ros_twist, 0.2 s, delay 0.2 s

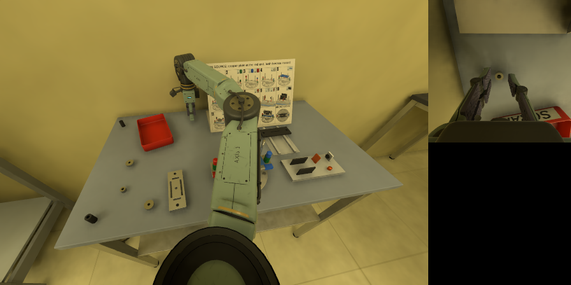R 874 139 882, 0 0 -100, -98 -19 0, 35. Base. Head 2 45. Camera 237 3 1328, 70 2 -71, 3 -100 0

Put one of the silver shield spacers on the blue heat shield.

twist: {linear: {x: 0.001, y: -0.002, z: -0.005}, angular: {x: 0.00, y: 0.00, z: 0.00}}
gripper: {position: 0.035}
cmd_vel: {linear: {x: 0.000, y: 0.000}, angular: {z: 0.00}}
head: {pan: 0.00, tilt: 0.00}
